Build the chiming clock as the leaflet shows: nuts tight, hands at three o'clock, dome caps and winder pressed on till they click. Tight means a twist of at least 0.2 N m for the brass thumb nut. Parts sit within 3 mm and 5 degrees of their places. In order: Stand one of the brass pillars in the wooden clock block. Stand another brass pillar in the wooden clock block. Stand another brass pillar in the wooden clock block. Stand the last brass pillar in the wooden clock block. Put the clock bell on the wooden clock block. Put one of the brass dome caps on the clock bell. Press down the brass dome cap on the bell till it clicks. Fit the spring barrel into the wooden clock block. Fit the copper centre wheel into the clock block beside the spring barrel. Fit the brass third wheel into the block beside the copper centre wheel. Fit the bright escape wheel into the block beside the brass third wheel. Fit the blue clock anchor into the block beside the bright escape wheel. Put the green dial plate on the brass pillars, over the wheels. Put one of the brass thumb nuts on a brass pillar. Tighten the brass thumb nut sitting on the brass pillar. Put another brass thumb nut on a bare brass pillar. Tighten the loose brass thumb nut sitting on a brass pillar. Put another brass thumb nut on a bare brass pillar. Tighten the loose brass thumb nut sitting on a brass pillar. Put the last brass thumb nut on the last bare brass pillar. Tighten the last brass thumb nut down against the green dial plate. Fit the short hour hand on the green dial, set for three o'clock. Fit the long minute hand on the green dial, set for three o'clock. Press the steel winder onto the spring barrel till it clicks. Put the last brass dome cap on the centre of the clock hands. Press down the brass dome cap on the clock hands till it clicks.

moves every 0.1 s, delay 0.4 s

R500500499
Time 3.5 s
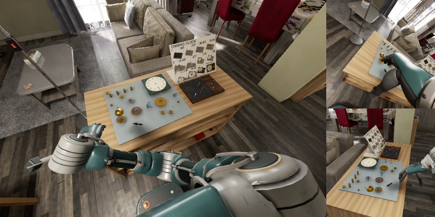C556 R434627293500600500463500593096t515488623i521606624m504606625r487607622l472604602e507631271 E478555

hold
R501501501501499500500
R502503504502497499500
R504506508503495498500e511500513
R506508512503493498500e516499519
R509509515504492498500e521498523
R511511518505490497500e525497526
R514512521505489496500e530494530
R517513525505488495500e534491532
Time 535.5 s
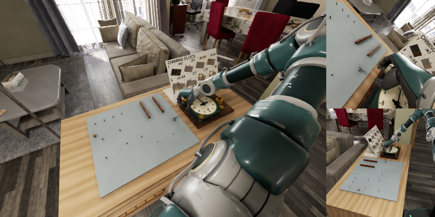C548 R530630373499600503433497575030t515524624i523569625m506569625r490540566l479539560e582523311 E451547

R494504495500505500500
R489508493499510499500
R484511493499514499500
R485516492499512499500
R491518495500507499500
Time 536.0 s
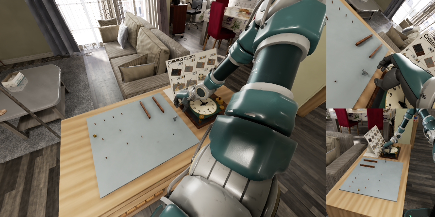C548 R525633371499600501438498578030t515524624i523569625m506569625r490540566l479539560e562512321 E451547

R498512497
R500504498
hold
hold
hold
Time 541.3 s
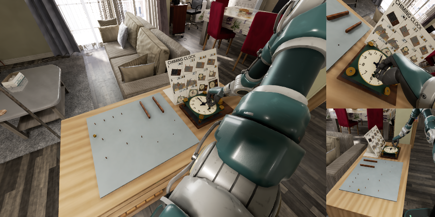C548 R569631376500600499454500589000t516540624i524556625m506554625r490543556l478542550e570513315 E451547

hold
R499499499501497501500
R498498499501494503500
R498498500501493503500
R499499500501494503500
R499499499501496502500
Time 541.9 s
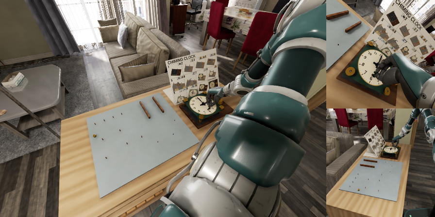C548 R569631377500600500453500589000t516540624i524556625m506554625r490543556l478542550e571513315 E451547

hold
Rt499510496i498494497m500495498r500501500
hold
R499502499
R500505499
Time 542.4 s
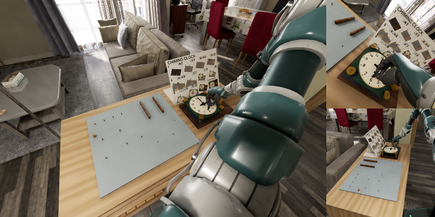C548 R568631377496600501445497584000t516540624i524556625m506554625r490543556l478542550e571515316 E451547

hold
R500501498i500495499m500495498
hold
hold
hold
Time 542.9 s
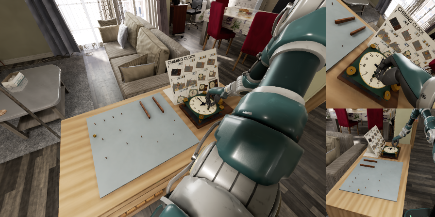C548 R568631377495600501445496584000t515540624i523555624m506554625r490543556l478542550e571516317 E451547

hold
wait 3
R500498498
R500494498
R500494499
hold
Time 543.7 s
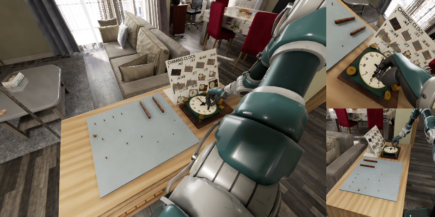C548 R568631377495600501445496584000t515540624i524555625m506554625r490543556l478542550e571516317 E451547

hold
hold
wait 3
R499500498501501500500
R499500498503503500500
R499501498504504499500
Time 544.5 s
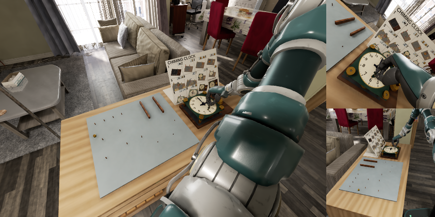C548 R568630377496600501445496584000t515540624i524555625m506554625r490543556l478542550e571514316 E451547

R499501498503504499500
hold
hold
R499503498
R499505498
R500504499
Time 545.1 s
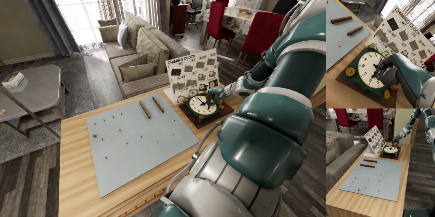C548 R568630377496600505449494586000t515540624i524555625m506554625r490543556l478542550e574514314 E451547

hold
hold
hold
R499503498t500510497i498494498m500494497
R499506498
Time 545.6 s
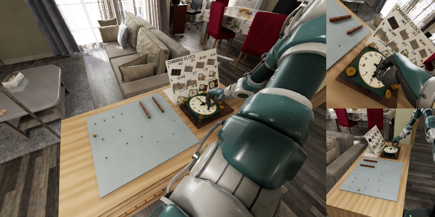C548 R568632377497600506450493586000t515540624i524555625m506554625r490543556l478542550e575516314 E451547

R499508499t501511496
R499506499
hold
hold
R500500498
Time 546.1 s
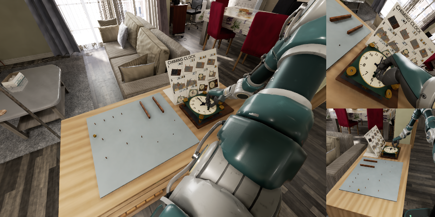C548 R568633377497600506450493586000t515540624i523555625m507554625r490543556l478542550e576517314 E451547

R500498498
R499498498
R499498498
hold
hold
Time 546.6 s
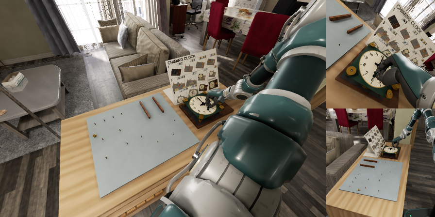C548 R568634377496600506450493586000t515540624i523555625m507554625r490543556l478542550e576517314 E451547

Rt500506499i500497499m500497499
Rt500499500i500499500m500499500
Ri500501500m500501500
Rt500499500i500502500m500502500
Rt500498499m500502499
R500499499t500497500i500503500m500503500
Rt500495500i500505500m500506500r500498503l500499503
Rt500495501r500497504
Rm499503500r500498507l501498506
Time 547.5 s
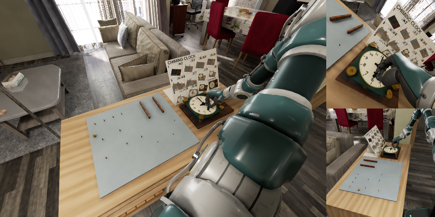C548 R568633377497600506450493586003t515538624i523557625m507556626r490543556l478542550e576517314 E451547

Rt500498500l500499503
Rr500499503
Rr500500502l500500502
Rr500500502
Ri501500500r500500502
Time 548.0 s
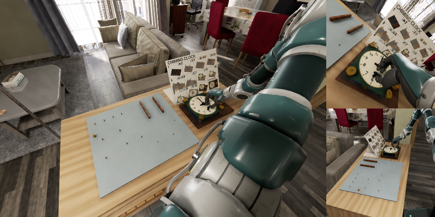C548 R568633377497600506450493586015t515532625i523562625m506562626r490540562l478540555e576517314 E451547

Rl501500502
Rr500500501
Re510506495
R499500499e517509490
Re518510488
Rl500499500e515509490
R499499499e514509491
Re513509492
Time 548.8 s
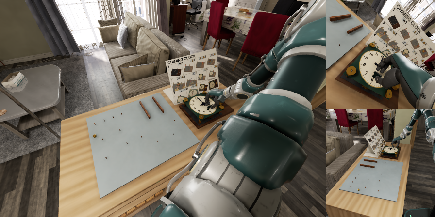C548 R568633377497600506450494586015t515532624i524562626m506562626r490540566l479540559e577517313 E451547

Re511509493
R499500499e510509494
Re509509494
R497497499t500496500i500504500m500504500
R493488498500499500500t500492500i500508500m500508500
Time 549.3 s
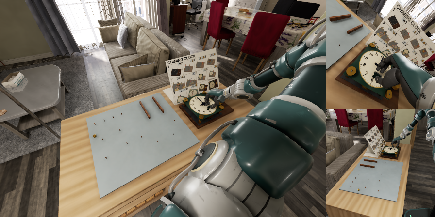C548 R568633377497600506450493586015t515532624i524562626m506562626r490540566l479539559e585521306 E451547

R483483495500498500500
R466489492500496500500
R452499489500495500500
R445504488500494499500
R443505487500494499500
